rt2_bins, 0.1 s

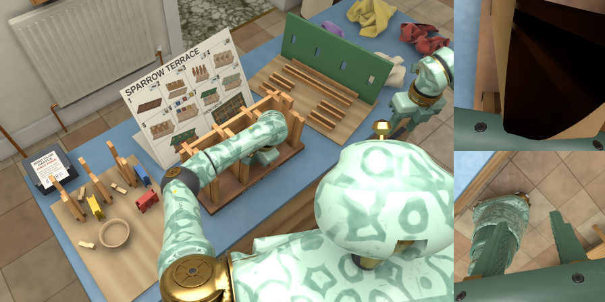R 415 -322 264, 1 0 -100, -1 -100 0, 44. L 494 50 63, 16 18 -97, 84 49 23, 7. Base. Camera -79 210 1005, 55 -8 -83, -14 -99 0

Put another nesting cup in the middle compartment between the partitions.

0 128 128 128 128 128 128 153 128 128 126 128 128 128 210 128 128 128
